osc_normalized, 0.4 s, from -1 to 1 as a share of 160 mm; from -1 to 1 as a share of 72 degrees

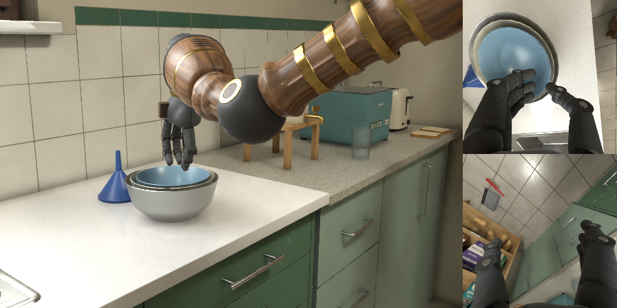R 699 -237 204, 0 0 -100, 0 100 0, 126, tips 0 -75 145, 23 74 147, 0 74 147, -23 74 147. L 575 592 151, 14 5 -99, -93 -34 -14, 16, tips 0 19 145, 23 -16 146, 0 -14 146, -23 -16 146. Camera -452 584 408, 97 -9 -23, -10 -100 0

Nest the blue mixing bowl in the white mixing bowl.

[0.000, 0.000, 0.000, 0.000, 0.000, 0.000, -1.00, 0.000, 0.000, 0.000, 0.000, 0.000, 0.000, 0.000, 0.000, 0.000, 0.000, 0.000, 0.000, -0.231, -0.082, 0.354, 0.031, -0.078, 0.001, -0.19, 0.000, 0.099, 0.000, 0.000, -0.122, -0.001, 0.000, -0.128, -0.001, 0.000, -0.121, -0.001]
